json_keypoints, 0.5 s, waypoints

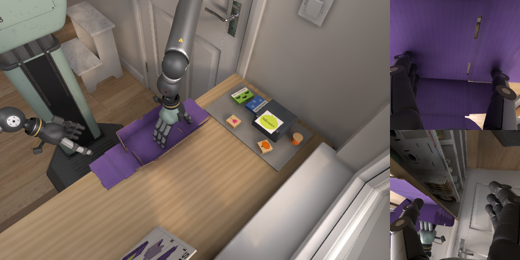R 297 -45 799, 31 56 -77, -95 14 -28, 114, tips 0 -67 145, 23 65 147, 0 65 147, -23 65 147. L 486 235 798, 11 -1 -99, 3 100 -1, 126, tips 0 76 145, 23 -77 145, 0 -74 146, -23 -75 146. Base. Camera 903 -110 1608, -38 41 -83, 69 72 5
{"right": {"points": [260.1, -113.0, 891.0, 360.8, -54.5, 817.9, 233.2, -36.2, 780.2], "thumb": [0.0, -67.2, 145.0], "index": [23.0, 64.8, 146.6], "middle": [0.0, 64.9, 146.5], "ring": [-23.0, 64.8, 146.7]}, "left": {"points": [472.9, 236.9, 917.2, 487.7, 308.3, 797.1, 483.3, 162.3, 798.6], "thumb": [0.0, 75.6, 144.7], "index": [23.0, -76.6, 145.5], "middle": [0.0, -74.4, 146.4], "ring": [-23.0, -74.5, 146.3]}, "base": [0.0, 0.0, 0.000]}

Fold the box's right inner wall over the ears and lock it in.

{"right": {"points": [241.4, -119.6, 878.3, 346.6, -56.8, 816.3, 222.5, -34.5, 772.2], "thumb": [0.0, -67.3, 145.6], "index": [23.0, 65.0, 147.0], "middle": [0.0, 64.9, 146.8], "ring": [-23.0, 64.9, 146.9]}, "left": {"points": [469.7, 237.1, 906.5, 485.4, 309.8, 787.4, 479.3, 164.0, 787.0], "thumb": [0.0, 74.7, 145.6], "index": [23.0, -69.8, 148.8], "middle": [0.0, -73.8, 146.1], "ring": [-23.0, -74.2, 146.4]}, "base": [-0.1, -0.1, 0.000]}
